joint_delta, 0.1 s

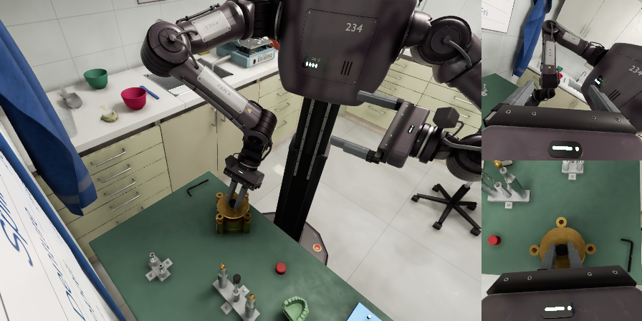R joints 87 25 -135 122 -62 -52 -157, 357 -161 979, 45 -13 -88, -28 -96 0, 23. L joints 21 57 -13 122 -62 52 -104, 343 78 1339, -29 -95 -7, -87 23 44, 110. Torso joints 933. Camera 860 34 1631, -70 -25 -67, -37 93 4

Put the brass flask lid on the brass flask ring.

R498499499499501497500477 L499500500500500500500500
